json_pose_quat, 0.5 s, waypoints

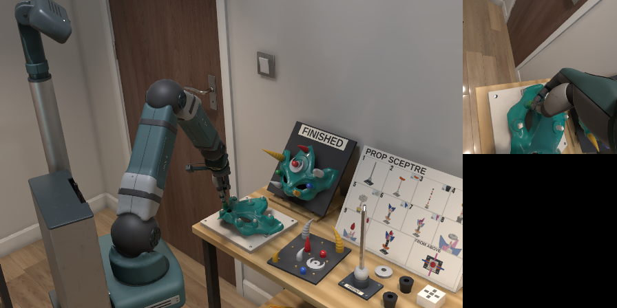R 461 367 872, -1 -21 -98, 59 79 -17, 0, tips 17 39 123, 17 52 124, 6 44 65. Base. Camera -229 -1190 1906, 38 81 -46, 89 -45 -6
{"arm": {"position": [0.461, 0.367, 0.872], "rotation": [0.028, 0.307, 0.946, -0.101], "gripper": 0.000, "thumb": [0.017, 0.039, 0.123], "index": [0.017, 0.052, 0.124], "middle": [0.006, 0.044, 0.065]}, "base": [0.000, 0.000, 0.000]}

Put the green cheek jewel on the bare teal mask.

{"arm": {"position": [0.463, 0.365, 0.869], "rotation": [-0.047, 0.435, 0.896, -0.073], "thumb": [0.016, 0.039, 0.122], "index": [0.017, 0.049, 0.123]}}
